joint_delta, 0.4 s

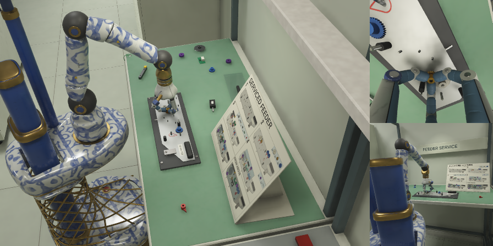R joints 32 4 0 123 0 53 -126, 349 -175 21, -1 1 -100, -7 100 1, 9, tips 0 -13 131, 11 6 131, -10 5 131. Torso joints 405. Base. Camera -229 -1307 1093, 37 64 -67, 83 -55 -7

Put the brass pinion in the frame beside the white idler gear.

R500507500507500486500491t500507495i490494492m509494493 B500500500
